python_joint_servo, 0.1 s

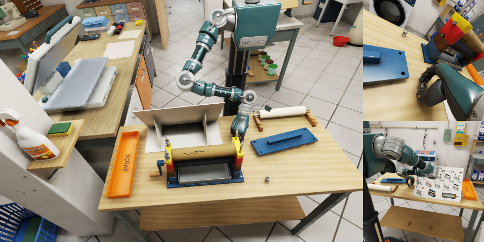R joints 48 33 -91 110 10 -92 108, 459 -66 840, 5 -2 -100, 90 -42 5, 26, tips 15 26 124, 24 68 125, 6 68 125, -10 40 61, -21 40 55. Torso joints 795. Base. Camera 1090 -277 1630, -70 -10 -71, -4 99 -10
arm.servo_j([0.831, 0.584, -1.580, 1.913, 0.169, -1.603, 1.885])
arm.gripper.move(0.026)
arm.move_thumb(0.015, 0.026, 0.124)
arm.move_index(0.024, 0.068, 0.125)
arm.move_middle(0.006, 0.068, 0.125)
arm.move_ring(-0.010, 0.040, 0.061)
arm.move_little(-0.021, 0.040, 0.055)
torso.move(0.795)
base.move(0.000, 0.000, 0.000)

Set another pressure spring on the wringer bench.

arm.servo_j([0.840, 0.589, -1.569, 1.936, 0.181, -1.624, 1.876])
arm.gripper.move(0.027)
arm.move_thumb(0.015, 0.026, 0.125)
arm.move_index(0.024, 0.067, 0.125)
arm.move_middle(0.007, 0.068, 0.126)
arm.move_ring(-0.010, 0.041, 0.065)
arm.move_little(-0.021, 0.040, 0.057)
